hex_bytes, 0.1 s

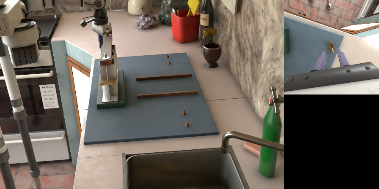R -223 683 1763, 0 100 0, -56 0 83, 36. Base. Camera 767, -3 48 88, 100 6 0

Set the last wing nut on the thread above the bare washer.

7F880682D800800800ACA800800800
